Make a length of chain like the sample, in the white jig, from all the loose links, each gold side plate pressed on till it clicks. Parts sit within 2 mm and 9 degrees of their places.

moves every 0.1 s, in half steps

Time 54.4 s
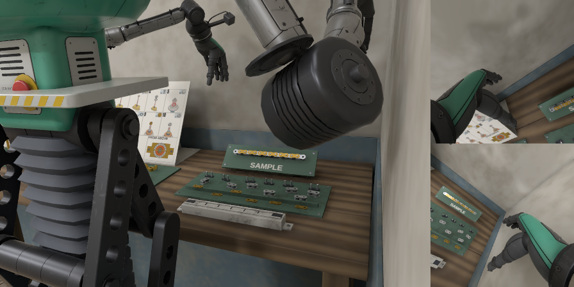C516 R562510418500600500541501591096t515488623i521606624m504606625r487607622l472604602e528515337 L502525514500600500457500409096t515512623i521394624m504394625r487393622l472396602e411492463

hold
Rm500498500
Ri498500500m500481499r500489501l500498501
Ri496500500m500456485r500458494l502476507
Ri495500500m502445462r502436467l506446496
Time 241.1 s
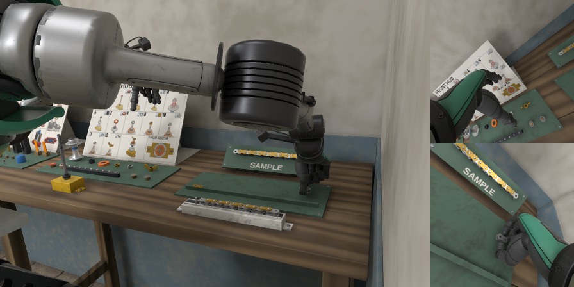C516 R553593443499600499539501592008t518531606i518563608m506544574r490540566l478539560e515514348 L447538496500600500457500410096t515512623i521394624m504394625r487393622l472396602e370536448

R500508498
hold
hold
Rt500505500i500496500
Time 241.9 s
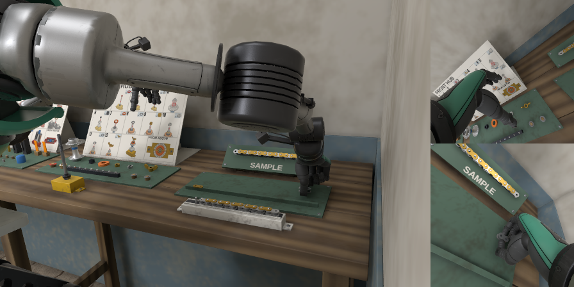C516 R553594443500600499540501592002t518535607i518560608m506544574r490540566l478539560e515514348 L447538496500600500457500410096t515512623i521394624m504394625r487393622l472396602e370536448

Rt500501498i500497498m500500498r500500498l501501498
Rt501505497i501495497m500500497r500500497
Rm500500497l501501497
R500492500t501506498i501494499m500500497r500500497
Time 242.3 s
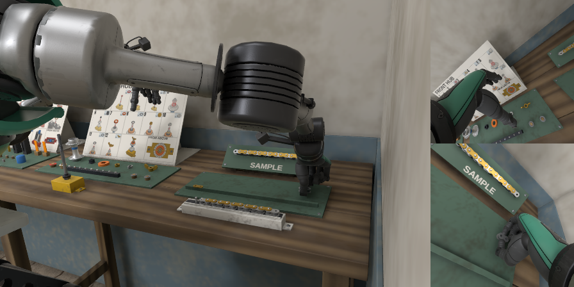C516 R553594443499600499540501592001t518535605i519559607m506544571r490540564l479540557e515514348 L447538496500600500457500410096t515512623i521394624m504394625r487393622l472396602e370536448

R500478500i501494498m500500497r500500497l501500498e502484496
R496464500m500500497r500500497l500500498
R486456496t500507497i501494497m500500497r500500497l500500498
R467458492m500500497l500500498
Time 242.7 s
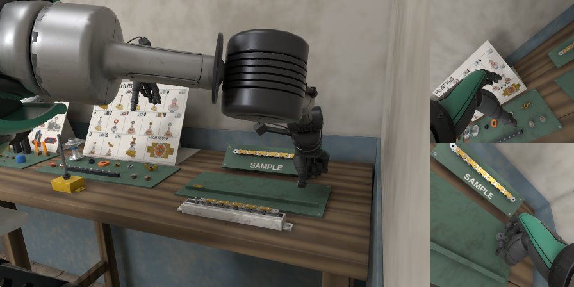C516 R551588442500600499540501592001t518535606i519558608m506544568r490540560l479540555e515511346 L447538496500600500457500410096t515512623i521394624m504394625r487393622l472396602e370536448

R447460488m500500497r500501497l500501498
R425474483
R412488480500500500500i501493497m500500497r500501498l500501498
R404496479
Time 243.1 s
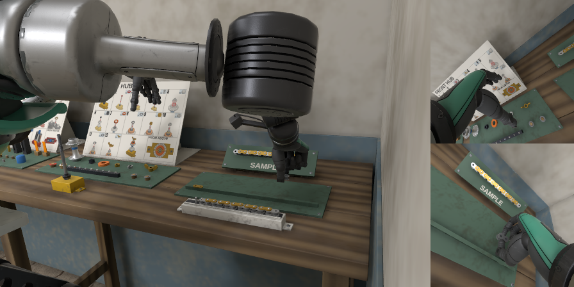C516 R536583439500600499540501592001t518535606i519558608m506544564r490541558l478541552e516507338 L447538496500600500457500410096t515512623i521394624m504394625r487393622l472396602e370536448

R402500479m500501498r500501498l500501498
R402500479
R402500477500502502500
R402500477r499502499
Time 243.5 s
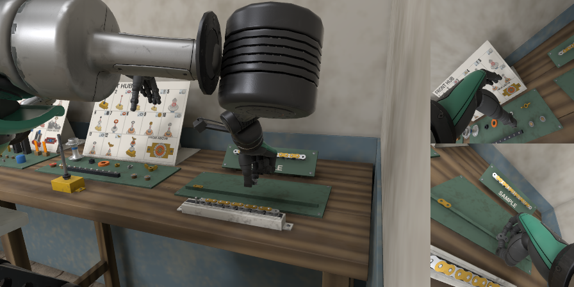C516 R516583434500600500541500591002t518535606i519558608m506545563r490542556l478542551e515506332 L447538496500600500457500410096t515512623i521394624m504394625r487393622l472396602e370536448

R402500479
R402500479
R402500479
R408502479
